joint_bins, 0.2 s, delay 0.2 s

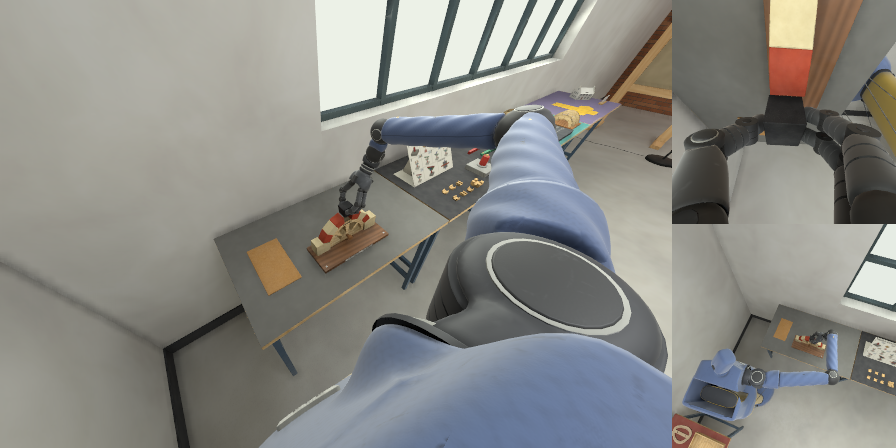R joints 84 76 -100 87 -64 30 -72, 678 -594 197, 5 53 -85, -100 9 0, 41, tips 0 -32 176, 15 31 178, -15 31 178. Torso joints 896. Base. Head -40 45. Camera 118 -63 875, 54 -45 -72, -64 -76 0

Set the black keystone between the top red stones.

124 127 128 126 132 128 127 44 128 128 128 128 128 128 128 128 128 128 128 128 128 128 128
